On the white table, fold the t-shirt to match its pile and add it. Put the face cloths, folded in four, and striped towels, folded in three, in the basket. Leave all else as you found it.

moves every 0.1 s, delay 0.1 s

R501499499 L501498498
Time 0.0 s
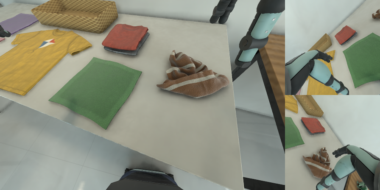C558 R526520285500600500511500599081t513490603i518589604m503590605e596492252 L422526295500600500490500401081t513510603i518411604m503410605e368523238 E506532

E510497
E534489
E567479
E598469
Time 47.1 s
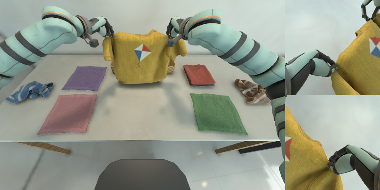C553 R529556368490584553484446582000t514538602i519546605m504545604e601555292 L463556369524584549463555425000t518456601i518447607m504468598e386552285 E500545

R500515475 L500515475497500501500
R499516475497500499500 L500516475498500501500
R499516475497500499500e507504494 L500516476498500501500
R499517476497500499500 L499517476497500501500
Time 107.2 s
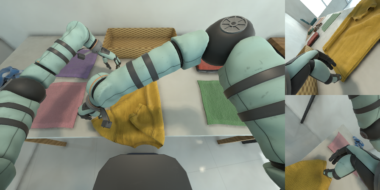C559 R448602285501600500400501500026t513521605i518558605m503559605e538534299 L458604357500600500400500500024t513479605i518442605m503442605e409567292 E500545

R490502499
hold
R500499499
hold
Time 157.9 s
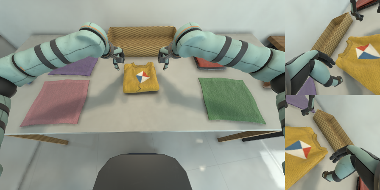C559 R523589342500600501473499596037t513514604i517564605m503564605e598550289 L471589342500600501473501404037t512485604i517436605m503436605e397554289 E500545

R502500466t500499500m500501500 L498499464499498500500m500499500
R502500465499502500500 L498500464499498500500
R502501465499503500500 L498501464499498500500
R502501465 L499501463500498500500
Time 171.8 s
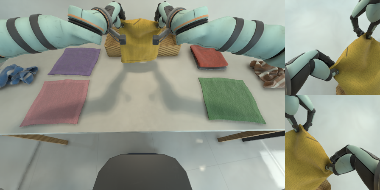C559 R514552363484576563481435574001t516533604i517548606m504545605e595538291 L479552363516577562482564426001t515465603i518451605m504452606e398534289 E500545

B501492500
B502483500
B503473500
B504465500
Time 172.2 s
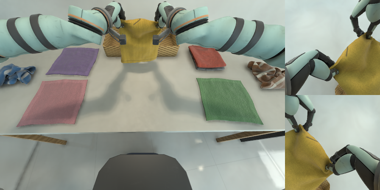C559 R515552363485576563481435574001t516533604i517548606m504545605e597538291 L479552363516577562482564426001t515465603i518451605m504452606e400534290 E500545

B505457501
B505450501
B506445501
B506441500
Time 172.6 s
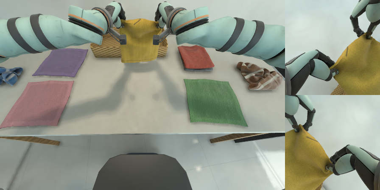C559 R514552363485576563481435574001t516533604i517548606m504545605e596538291 L479552363516577562482564426001t515465603i518451605m504452606e399534289 E500545

B507436500
B507433501
B507432501
B507433500
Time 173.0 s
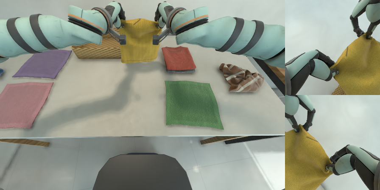C559 R514552363484576563481435574001t516533604i517548606m504545605e592538291 L479552363516577562482564426001t515465603i518451605m504452606e394534289 E500545

B507434500
B507436501
B507440501
B506446500
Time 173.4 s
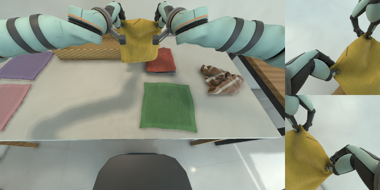C559 R514552363484576563481435574001t516533604i517548606m504545605e595538291 L479552363515577562481564426001t515465603i518451605m504452606e397534289 E500545

B505451500
B505458501
B504466501
B503474500
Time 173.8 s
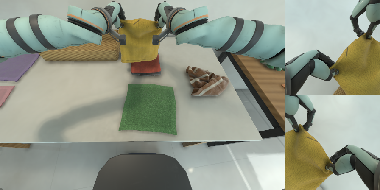C559 R513552363484576563481435574001t516533604i517548606m504545605e594538291 L478552363515577562481564426001t515465603i518451605m504452606e397534289 E500545

B502482500
R498498498 B501492500
hold
hold
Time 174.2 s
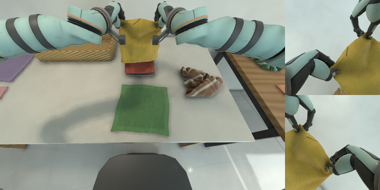C559 R513552363484576563481435574001t516533604i517548606m504545605e594538291 L478552363515577562482564426001t515465603i518451605m504452606e397534289 E500545

hold
hold
hold
hold
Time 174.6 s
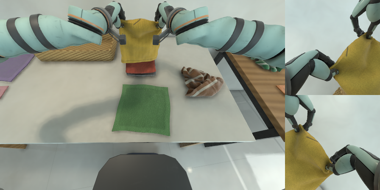C559 R514552363484576563481435574001t516533604i517548606m504545605e595538291 L479552363516577562482564426001t515465603i518451605m504452606e398534289 E500545

hold
hold
hold
hold
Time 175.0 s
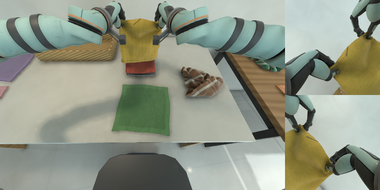C559 R514552363484576563481435574001t516533604i517548606m504545605e595538291 L479552363516577562482564426001t515465603i518451605m504452606e398534289 E500545

hold
hold
hold
hold
hold
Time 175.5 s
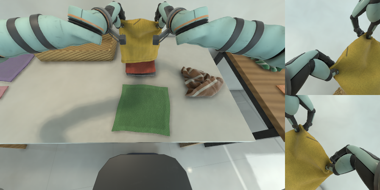C559 R514552363484576563481435574001t516533604i517548606m504545605e595538291 L479552363516577562482564426001t515465603i518451605m504452606e398534289 E500545

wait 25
R500498503 L500498503
R500498508 L500498508
R500499513 L500499513
R500499517 L499499517
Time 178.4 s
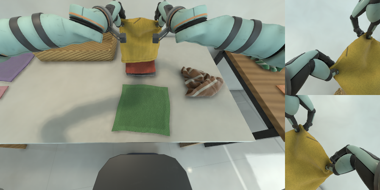C559 R514552367485576563481435574001t516533604i517548606m504545605e594539292 L479552367516577562482564426001t515465603i518451605m504452606e399535290 E500545

R499498521 L499498522
R499498524 L499498524
R499498524 L499498525
R500498524e486499507 L500498525e514500507
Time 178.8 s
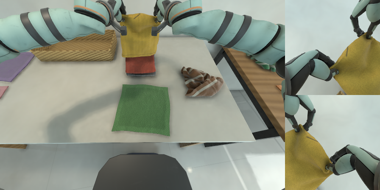C559 R514552378484576563481436574001t516533604i517548606m504545605e589539294 L478552378516577562481564425001t515465603i518451605m504452606e404536293 E500545

R500498524e485498507 L500498524e515499507
R500497524e483499507 L499498524
R500498524 L499498524
R500498524 L499498524
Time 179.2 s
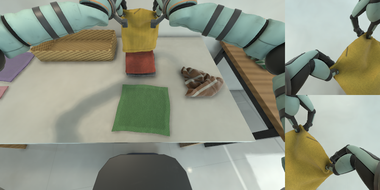C559 R513552388484576563481436574001t516533604i517548606m504545605e585538296 L478552388516577562481564425001t515465603i518451605m504452606e408535295 E500545

R500498524 L500499524
R500499524 L500499524
R500500525 L500500526
R500502525 L500502525
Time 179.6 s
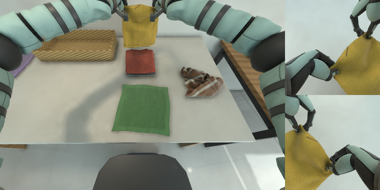C559 R513553399484577562481436574001t516533604i517548606m504545605e577538299 L478553399516577562481564425001t515465603i518451605m504452606e416536298 E500545

R500507517 L500507517
R500513506 L500512507
R501515494 L500515493
R500514483 L500515482
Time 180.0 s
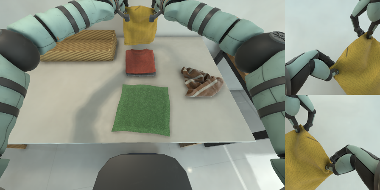C559 R513558405484576563481435574001t516533604i517548606m504545605e570542300 L478558405516577562482564426001t515465603i518451605m504452606e422539300 E500545

R500511475e518509496 L500510475e482508496
R500508472 L500507472
R500508473 L500508473
R500510475 L501510475
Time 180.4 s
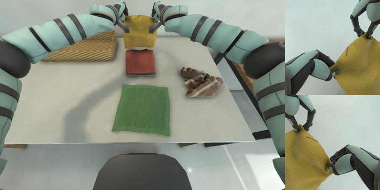C559 R513563395484576563481435574001t516533604i517548606m504545605e579546299 L478563395516576563482565426001t515465603i518451605m504452606e413543298 E500545

R501512477 L500512477
R500513478 L500513479
R500514479 L500515479
R500516480 L500517479e492510496
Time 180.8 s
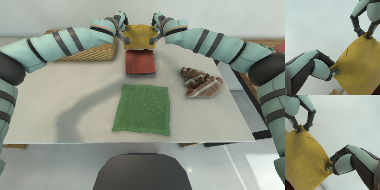C559 R513570385484576563481435574001t516533604i517548606m504545605e585551296 L478570385516577562482564426001t515465603i518451605m504452606e407549295 E500545

R500518481e507512496 L500518481
R500519482e506512496 L501518482
R500519484e504513496 L500518484
R500516486 L500517487
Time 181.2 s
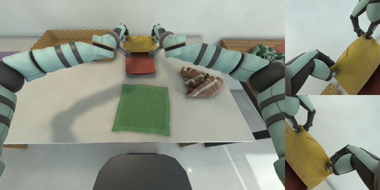C559 R513578378484576563481435574001t516533604i517548606m504545605e589557294 L478578378516577562482564426001t515465603i518451605m504452606e404553293 E500545

R500512490 L500512490
R500509493 L500508493
L500504496
hold
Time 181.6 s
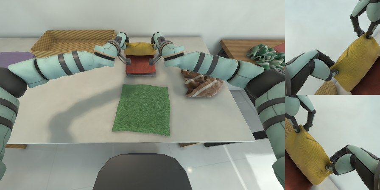C559 R513583375484576563481435574001t516533604i517548606m504545605e590560293 L478583375516577562482564426001t515465603i518451605m504452606e403557292 E500545

hold
hold
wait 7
R500501496 L500500496
R501503493 L500502493
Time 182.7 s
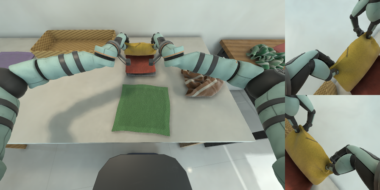C559 R513583374484576563481435574001t516533604i517548606m504545605e590561293 L478583374516577562482564426001t515465603i518451605m504452606e403557292 E500545

R501506490 L500505490
R500508488 L501508488
R501510485 L501510486
R501511484 L501512483
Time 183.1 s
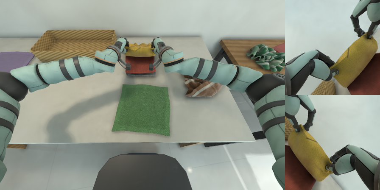C559 R513587369484576563481435574001t516533604i517548606m504545605e592564291 L478587370516577562482564426001t515465603i518451605m504452606e401561290 E500545

R501513484 L500513483
R501513484e503509495 L500513484e498509496
R500514483e503508495 L501513484e498508496
R500514484 L501514484e498510496
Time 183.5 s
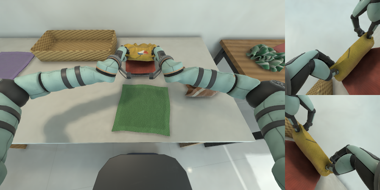C559 R514594363484576563481435574001t516533604i517548606m504545605e594569288 L478594363516577562482564426001t515465603i518451605m504452606e399565288 E500545

R500514484 L500514484
R500514485 L500513485
R500512487 L500513487
R500511488 L500511488
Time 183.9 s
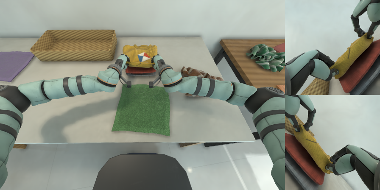C559 R514600357484576563481435574001t516533604i517548606m504545605e595573286 L478599357516577562482564426001t515465603i518451605m504452606e398569286 E500545

R500508491 L500508491
R500505494 L500505494
R500502496 L500502496
R500500498
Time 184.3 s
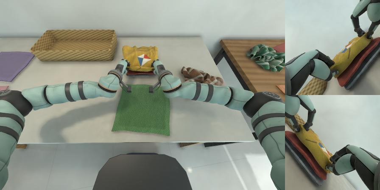C559 R514604354484576563481435574001t516533604i517548606m504545605e595577284 L478603354516577562482564426001t515465603i518451605m504452606e398573284 E500545

hold
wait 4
R500498498t505543468i498466478m501484490 Lt506461472i498533480m500518490
Rt502532481i498475487m501489494 L500498498t503471483i498524488m500513493
R501498498t499509496i500493496m500500498 L500498497t500493498i499508497m499502498
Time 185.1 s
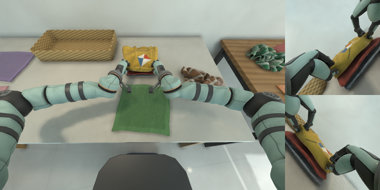C559 R514604354484576563481435574001t516533604i517548606m503545605e595577284 L478603354516577562482564426001t515465603i518451606m504452606e398573284 E500545

R501497497t497498500i500499499m499503500 Lt498505501i500500499m499499499
R500497497t496492500i499506499m498508500 L500497498t498511501i500494499m500494499
Rt496495501i500502500m498504501 L500497498t498507501i500499499m500498499
R500498498t497491500i500507499m499508500 L500498498t498510501i500493500m500493500
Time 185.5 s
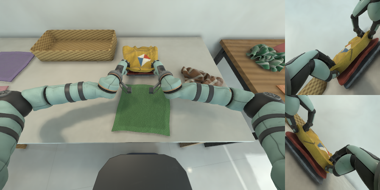C559 R514603353484576563481435574008t514529604i518550605m504550605e596577284 L478603353516577562482564426010t513471604i518449605m503449605e397573284 E500545

R500498498t499496500i500503500m500503500 L500498497t499504500i500497500m500497500
R500498498t500493500i500507500m501507500 Lt500507500i500492500m500493500
R500497497t501494500i500506500m500506500 L500498498t501504500
Ri500505500m500505500 L500498498
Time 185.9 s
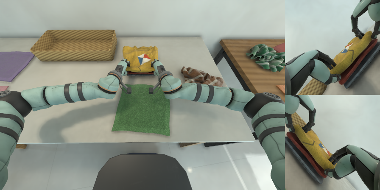C559 R514603353484576563481435574024t512521604i518558605m503558605e596577283 L478603353516577562482564426026t512480605i518441605m503442605e397573283 E500545

hold
Rt500499500
hold
L500498498
R500498495 L500497494
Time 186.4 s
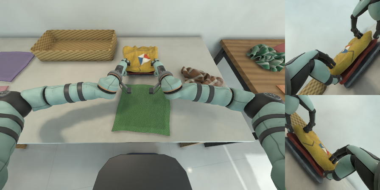C559 R514603352484576563481435574031t512517604i518561605m503561605e596577283 L478603353516577562482564426030t513482605i518439605m503439605e397573283 E500545

R501497489e502498499 L500497490e498498499
R502495483 L499496484e496499497
R502494480 L498494480e494500495
R502493482498498499500 L497493482498501501500
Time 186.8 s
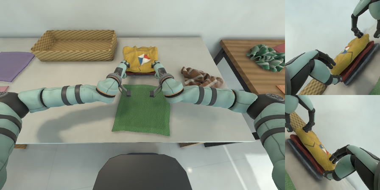C559 R514602346484576563481435574031t512517604i518561605m503561605e598577282 L478602346516577562482564425030t513482605i518439605m503439605e395573282 E500545

R503491486496497498500 L497492486496503502500
R505490489494496497500 L496491489494505502500
R505490491493495497500 L495490491493506503500
R506489492492494497500 L494489492493506504500
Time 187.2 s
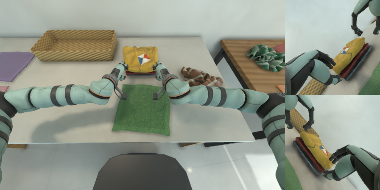C559 R516599341484582555474442577031t512517604i518561605m503561605e602571281 L476599341517582555474557422030t513482605i518439605m503439605e390566281 E500545

R507488493492494496500 L493489492492506504500
R508488493492494496500 L493488493492506503500
R508488494492494497500 L492488494492506503500
R509487495492494497500 L491487495492506504500
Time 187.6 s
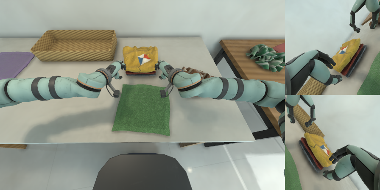C559 R519595338484588545465452581031t512517604i518561605m503561605e606563281 L473595338517588544465548419030t513482605i518439605m503439605e387558280 E500545

R510487496492494496500 L490487495492506504500
R511486496492494496500 L489486496492506504500
R512485496492495497500 L489485497492505504500
R512485497492495497500 L489485497493505503500
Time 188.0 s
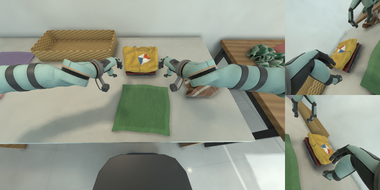C559 R524589336485594531455466582031t512517604i518561605m503561605e612548279 L468589336514594530455534418031t513482605i518439605m503439605e382543277 E500545

R512485498492494497500 L488485498493506503500
R512486499493495497500 L488485499493506503500
R511487499494496497500 L489487499494505503500
R508489499495497498500 L492490499495503502500
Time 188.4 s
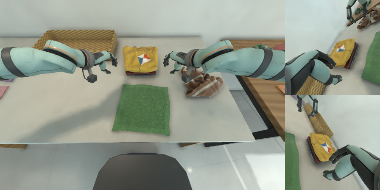C559 R530584336488597520447477582031t512517604i518561605m503561605e614539275 L463583336512597520446523419031t513482605i518439605m503439605e380534273 E500545

R506492499497498498500e499489499 L495492499497502501500
R503496499499498499500 L497495499498501501500
hold
hold
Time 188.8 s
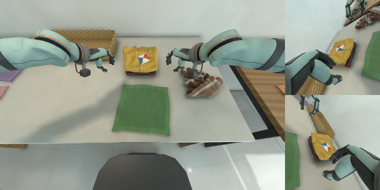C559 R531582336489598517445480581031t512517604i518561605m503561605e615536275 L461582336511598516444520419031t513482605i518439605m503439605e380532272 E500545

hold
R500498501499502501500 L501498501500498500500
R500498503498504501500t500501500 L501498503500497499500i500501500e505497505
R500499506498506502500 L501499506499495499500e506498507
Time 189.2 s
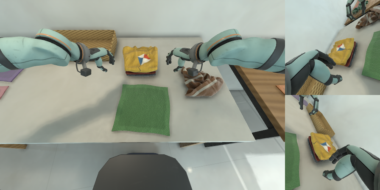C559 R531582336488598516446480582031t512517604i518561605m503561605e615536275 L461582336511598516446520418031t513482605i518439605m503439605e380532272 E500545

R499499509498507502500 L502499509498493499500
R499499512497508503500i500499500m500499500 L502500512497491499500
R499499514496510503500 L502499514497490498500t500499500i500499500
R499499515496511503500t500504500i500498500 L502499515497489498500i500501500m500501500
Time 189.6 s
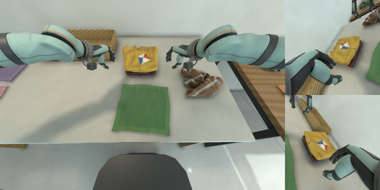C559 R531582341486598513457482589030t513518604i518561605m503561605e612536277 L462582341511598514456517412030t513482605i518439605m503439605e383532275 E500545

R499499516497510504500t500501500i500501500 L502499517497489498500
R499500518497510504500i500500501 L502500518497490498500
R499500519496511503500m500499500 L502500518497490498500
R499500519496511503500i500499500 L501500519497489499500
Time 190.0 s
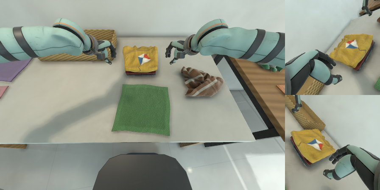C559 R530582349482598509473486595028t513519604i518561606m503560605e608538281 L463582349513599510471513405029t513481605i518440605m503440605e388532281 E500545

R498500519497510504500 L501500520497489499500t500499500
R498501520497510504500 L502500520497490498500
R499501521496510503500t500501500i500499500 L501501521498490498500i500501501m500501501
R499501521496510503500 L501501521498489498500t500495499i500502500m500501500
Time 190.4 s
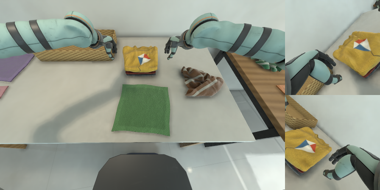C559 R529583359478597505491493599027t513519604i518559605m503559605e601539288 L464583359514599507489508401028t513481605i518440605m503440605e396534288 E500545

R498501522497510503500 L500501522497490499500t500499500i500501500
R498502524499507502500 L500502524498494499500
R498504526 L501504526
R497506528e477507512 L501507528t500501500
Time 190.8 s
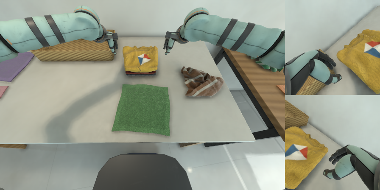C559 R529585370475597504501496600026t513520604i518559605m503559605e593541293 L464585371515599504499505400025t513479605i518442605m503441605e403536293 E500545

R497508529 L500509529
R498511526 L500511527
R498514522 L500513523
R498515517 L500515517
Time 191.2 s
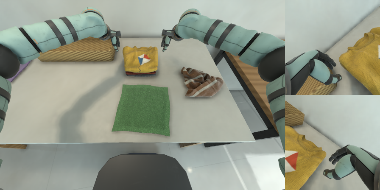C559 R528591383475597504501496600026t513520604i518559605m503559605e583546297 L464591383515599504499504400026t513480604i518442605m503441605e413542297 E500545

R499516512 L500516511
R499514507 L500514507
R499510503 L500510504
R500504501500500500500
